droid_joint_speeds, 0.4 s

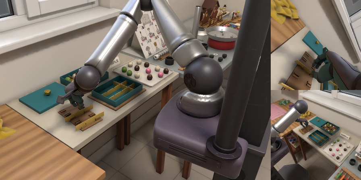R joints 27 60 61 118 63 -76 -73, 514 65 819, 4 -28 -96, 97 -23 11, 12, tips 15 33 124, 23 61 126, 6 60 125, -10 40 66, -22 39 59. Torso joints 632. Camera -114 718 1430, 42 -74 -52, -86 -50 2

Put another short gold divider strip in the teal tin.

[-0.03, 0.05, -0.05, -0.01, -0.05, 0.00, 0.04, 0.87, 0.000, 0.000, 0.000, 0.000, 0.000, 0.000, 0.000, 0.000, 0.000, 0.000, 0.000, 0.000, 0.000, 0.000, 0.000, 0.000]
